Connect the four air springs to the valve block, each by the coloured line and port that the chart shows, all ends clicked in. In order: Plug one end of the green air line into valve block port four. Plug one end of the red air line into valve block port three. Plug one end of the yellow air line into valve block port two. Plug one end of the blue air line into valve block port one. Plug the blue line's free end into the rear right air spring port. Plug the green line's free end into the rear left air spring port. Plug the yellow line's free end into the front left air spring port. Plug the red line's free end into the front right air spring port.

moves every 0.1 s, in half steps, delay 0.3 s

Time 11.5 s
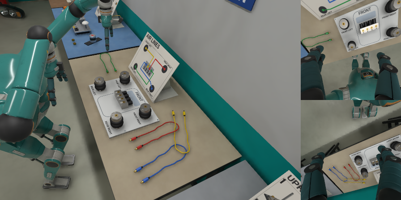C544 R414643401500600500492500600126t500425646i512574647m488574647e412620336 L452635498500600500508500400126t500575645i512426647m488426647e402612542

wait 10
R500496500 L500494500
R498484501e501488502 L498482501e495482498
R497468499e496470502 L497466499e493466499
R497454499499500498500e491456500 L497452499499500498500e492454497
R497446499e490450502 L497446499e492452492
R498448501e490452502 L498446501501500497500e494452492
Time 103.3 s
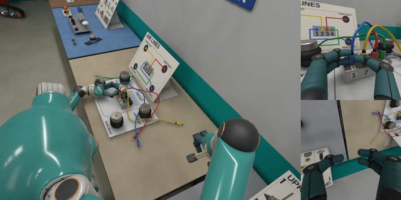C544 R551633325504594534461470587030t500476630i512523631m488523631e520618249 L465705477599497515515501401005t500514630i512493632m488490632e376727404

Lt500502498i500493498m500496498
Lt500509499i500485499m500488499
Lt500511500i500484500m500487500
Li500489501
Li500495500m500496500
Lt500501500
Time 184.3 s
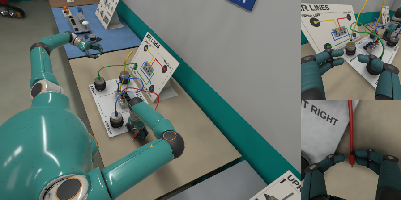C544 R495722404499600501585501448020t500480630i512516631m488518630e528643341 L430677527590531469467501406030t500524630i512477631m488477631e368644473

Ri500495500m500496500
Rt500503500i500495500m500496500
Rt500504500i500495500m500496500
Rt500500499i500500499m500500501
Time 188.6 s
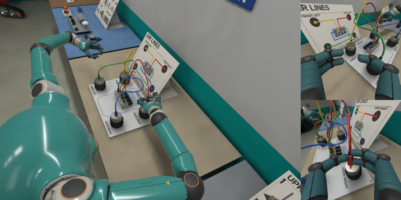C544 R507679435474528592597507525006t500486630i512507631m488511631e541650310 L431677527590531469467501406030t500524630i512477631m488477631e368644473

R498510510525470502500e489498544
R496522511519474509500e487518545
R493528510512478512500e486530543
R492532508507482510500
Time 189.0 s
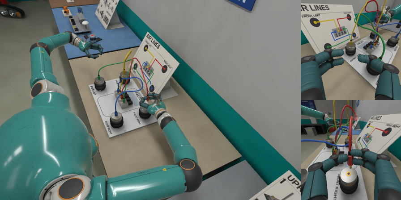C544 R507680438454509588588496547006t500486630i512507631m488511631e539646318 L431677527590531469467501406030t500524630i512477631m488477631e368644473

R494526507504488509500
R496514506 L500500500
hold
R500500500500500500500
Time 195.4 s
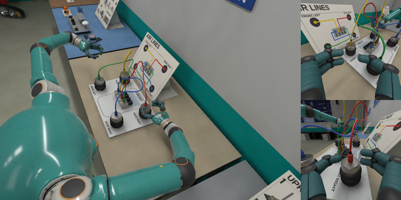C544 R511690431442501581581499558040t500471629i512528630m488528630e538652319 L431677527590531469467501406030t500524630i512477631m488477631e368644473

R551464432488498492500e503430453
R548466435488498492500
R544468441490500493500
R538472446490500493500
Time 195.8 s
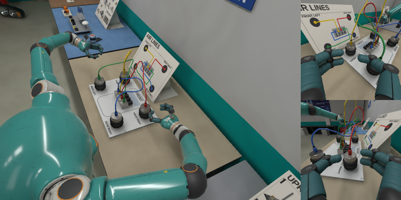C544 R521683417442512581581499558040t500471629i512528630m488528630e540638307 L431677527590531469467501406030t500524630i512477631m488477631e368644473

R529478457493498494500
R520484471494498496500
R513492485
R507496495
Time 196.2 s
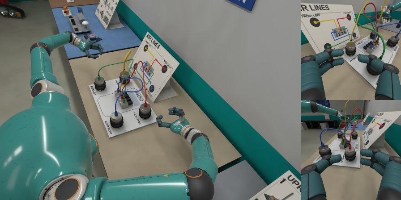C544 R529677405443520580581498559040t500471629i512528630m488528630e540628299 L431677527590531469467501406030t500524630i512477631m488477631e368644473

hold
hold
hold
hold
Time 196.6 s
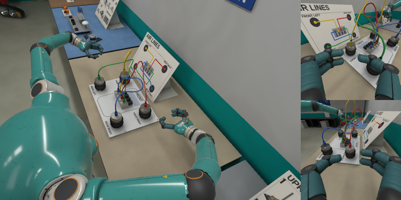C544 R531676403442522579581499559040t500471629i512528630m488528630e539626298 L430677527590531469467501406030t500524630i512477631m488477631e368644473

R498502501
hold
hold
hold
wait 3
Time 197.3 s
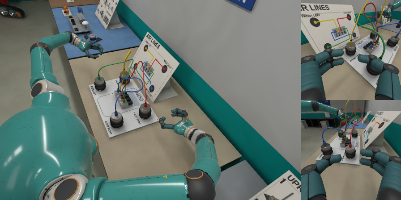C544 R531676403442522579581499559040t500471629i512528630m488528630e539627298 L431677527590531469467501406030t500524630i512477631m488477631e368644473

hold
hold
hold
hold
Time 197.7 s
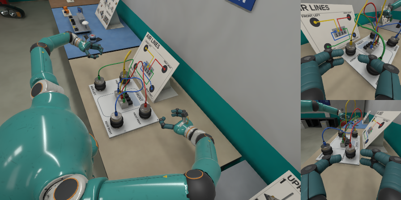C544 R531676403442522579581499559040t500471629i512528630m488528630e539627298 L431677527590531469467501406030t500524630i512477631m488477631e368644473

hold
hold
hold
hold
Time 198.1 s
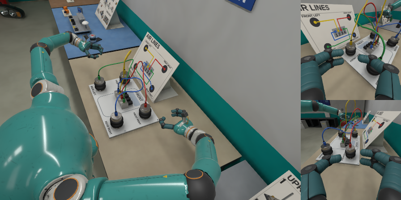C544 R531676403442522579581499559040t500471629i512528630m488528630e539627298 L431677527590531469467501406030t500524630i512477631m488477631e368644473

done
